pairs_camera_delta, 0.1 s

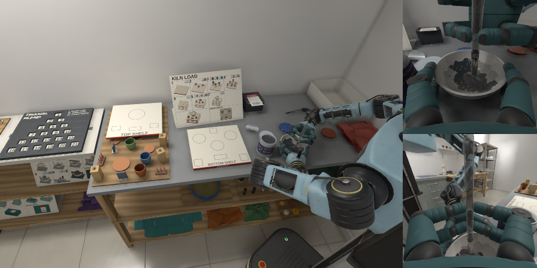R 473 29 1073, -61 56 -56, -79 -45 42, 4, tips 19 -10 107, 19 10 108, -19 10 107, -19 -10 107. L 479 75 1151, 22 -53 82, 97 17 -15, 112, tips 18 66 131, 19 -66 131, -19 -67 131, -19 67 131. Base. Camera 918, 2 -70 -72

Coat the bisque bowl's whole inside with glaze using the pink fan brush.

R: position x=+0 y=+0 z=+1 rotation rx=-0.2 ry=+0.1 rz=+0.1 grip=-4 thumb thumb_x=+0 thumb_y=+5 thumb_z=-3 index index_x=+0 index_y=-9 index_z=-6 middle middle_x=+0 middle_y=-9 middle_z=-6 ring ring_x=+0 ring_y=+8 ring_z=-5 | L: position x=+0 y=+1 z=+2 rotation rx=-0.2 ry=-0.1 rz=+0.1 thumb thumb_x=-1 thumb_y=+0 thumb_z=+0 index index_x=+0 index_y=+1 index_z=+1 middle middle_x=+0 middle_y=+1 middle_z=+0 ring ring_x=+0 ring_y=-1 ring_z=+0 | base forward=+0 left=+0 turn_left=+0.0
